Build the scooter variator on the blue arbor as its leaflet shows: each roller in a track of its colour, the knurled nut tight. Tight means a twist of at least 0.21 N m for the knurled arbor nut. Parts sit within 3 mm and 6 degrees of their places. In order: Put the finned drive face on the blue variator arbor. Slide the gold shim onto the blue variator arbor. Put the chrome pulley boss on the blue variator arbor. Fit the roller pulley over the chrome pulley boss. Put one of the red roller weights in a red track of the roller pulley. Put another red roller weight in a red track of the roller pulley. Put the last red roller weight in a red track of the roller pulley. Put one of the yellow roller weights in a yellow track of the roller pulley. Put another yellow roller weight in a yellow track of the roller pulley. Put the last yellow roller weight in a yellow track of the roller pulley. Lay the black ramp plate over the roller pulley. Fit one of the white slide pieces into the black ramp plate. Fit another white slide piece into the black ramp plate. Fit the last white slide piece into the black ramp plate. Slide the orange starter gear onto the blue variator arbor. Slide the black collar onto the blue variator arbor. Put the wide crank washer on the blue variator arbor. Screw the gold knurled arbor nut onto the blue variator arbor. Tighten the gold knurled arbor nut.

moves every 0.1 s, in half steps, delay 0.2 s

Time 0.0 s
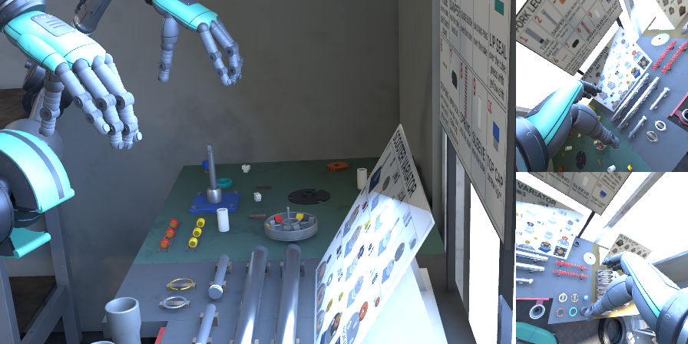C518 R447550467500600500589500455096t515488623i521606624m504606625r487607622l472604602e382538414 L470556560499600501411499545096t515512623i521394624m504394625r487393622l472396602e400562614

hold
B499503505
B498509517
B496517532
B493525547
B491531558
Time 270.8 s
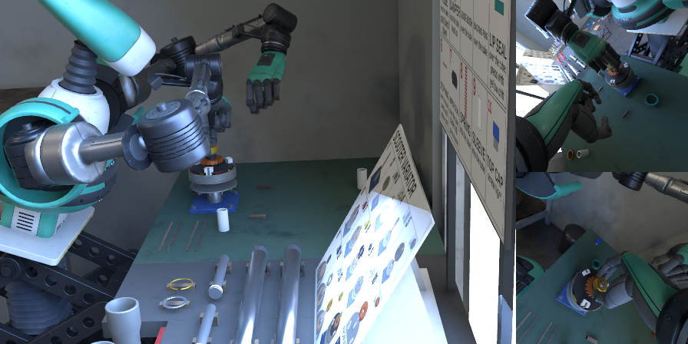C518 R463616663500600500500500600030t515524624i523567625m505570625r490543556l478541551e459578556 L493607690500600500541500591015t517475606i517432607m506457574r490460566l478461559e444584758

Rt500501500r500500503
Rr500500502l500500503
Rr500500502l500500502
Rr500500502
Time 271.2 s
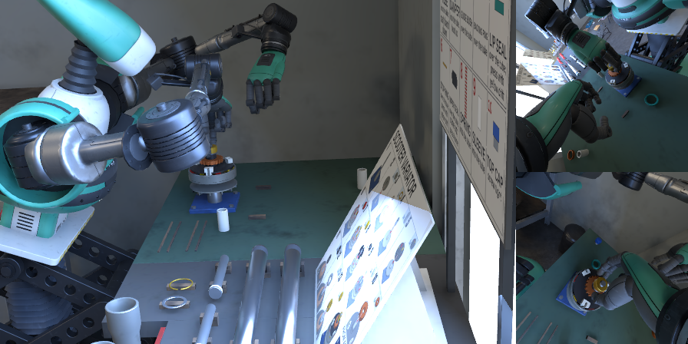C518 R463616663500600500500500600036t515521624i523572625m506572625r490540562l479539557e459578556 L493607690500600500541500591015t517475606i517432607m506457574r490460566l478461559e444584758

Rr500500502
Rr500500502l501500501
hold
R499500502500502500500
R498500499498504499500
R498500499
R500500500500502500500
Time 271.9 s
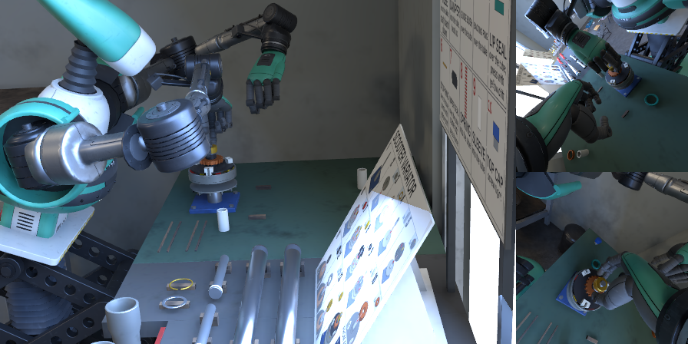C518 R463616663500600500501500600035t515522624i523571625m506572625r490540566l479539559e459578556 L493607690500600500541500591015t517475606i517432607m506457574r490460566l478461559e444584758

hold
Rt500499500i500501501m500501500
R500486500t500495500i500505501m500505500
R504468501t500499500i500501500m500501500
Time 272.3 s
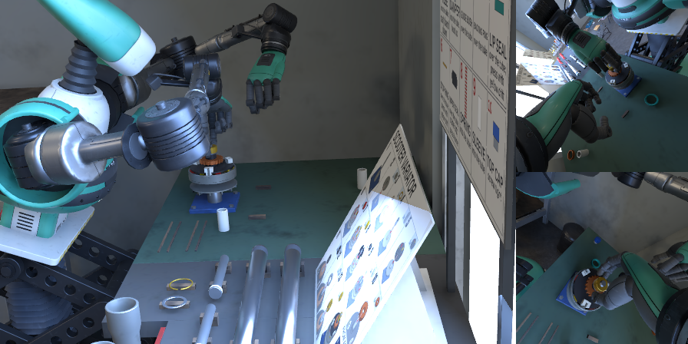C518 R463616663500600500503500600035t515522624i523572625m506572625r490540566l479539559e459577556 L493607690500600500541500591015t517475606i517432607m506457574r490460566l478461559e444584758

R514448500t500495500i500505500m500505500
R527436500t500491500i500510500m500509500
R536434498t500486500i500515500m500514500e500476514
R537442500t500489500e500476514
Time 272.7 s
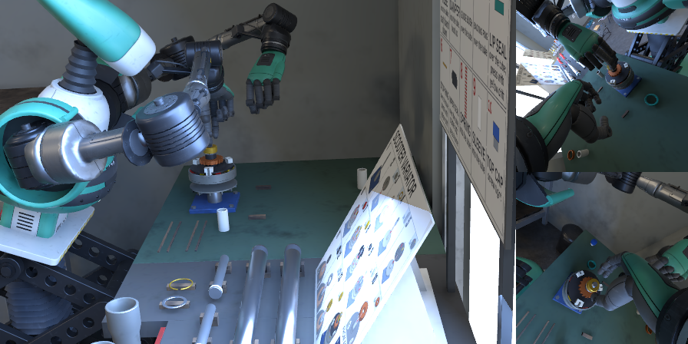C518 R465608663500600500503500600044t515517624i523576626m507577625r490540566l479539559e459576557 L493607690500600500541500591015t517475606i517432607m506457574r490460566l478461559e444584758

R532456501
R523472499
R511486498
R503494500
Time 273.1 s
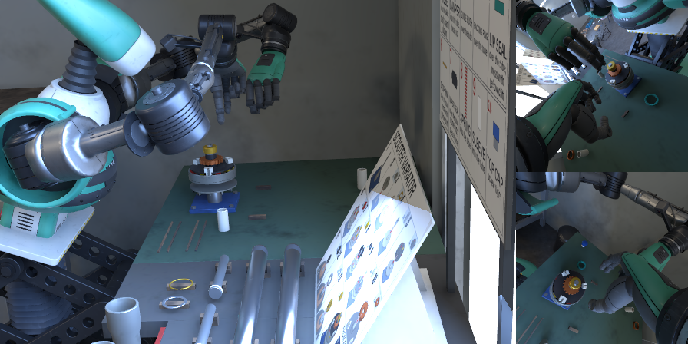C518 R473597663500600500503500600069t515505624i523589626m507589625r490540566l479539559e459571560 L493607690500600500541500591015t517475606i517432607m506457574r490460566l478461559e444584758

hold
hold
hold
hold
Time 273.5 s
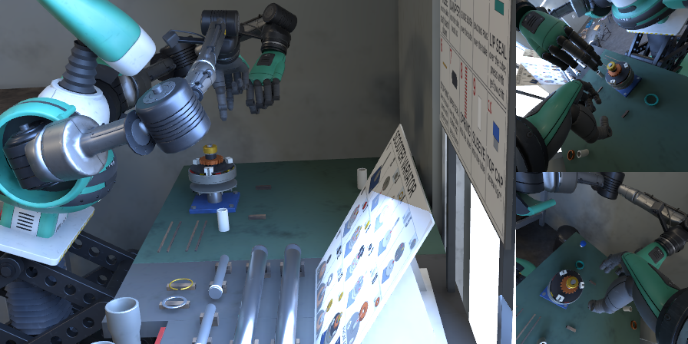C518 R474596663500600500503500600070t515505624i523590626m507589625r490540566l479539559e460571560 L493607690500600500541500591015t517475606i517432607m506457574r490460566l478461559e444584758

hold
R500500500
hold
hold
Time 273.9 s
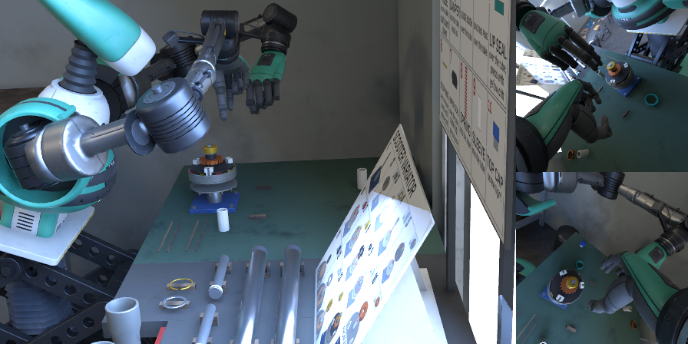C518 R474596663500600500503500600070t515505624i523590626m507589625r490540566l479539559e460571560 L493607690500600500541500591015t517475606i517432607m506457574r490460566l478461559e444584758

hold
hold
hold
hold
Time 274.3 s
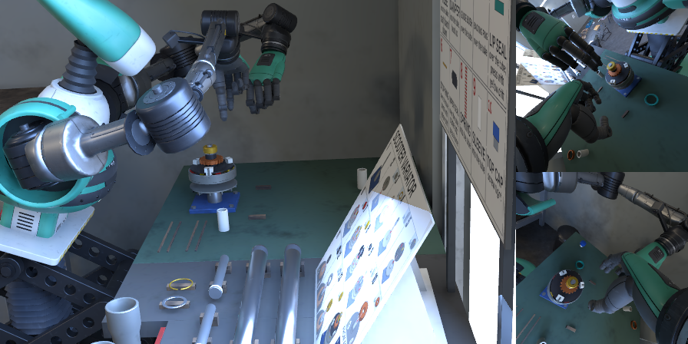C518 R474596663500600500503500600070t515505624i523590626m507589625r490540566l479539559e460571560 L493607690500600500541500591015t517475606i517432607m506457574r490460566l478461559e444584758

done
